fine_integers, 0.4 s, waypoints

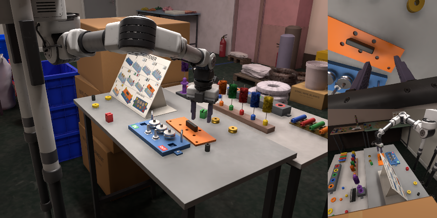R 668 -230 83, -1 0 -100, 51 -86 -1, 52. Base. Camera -27 -1035 550, 50 78 -38, 84 -55 0
66781,-23027,8298,-30246,-8258,81,5167,0,0,0

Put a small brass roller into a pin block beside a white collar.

79772,-26228,6158,-31095,-4321,-41,5166,4,1,0
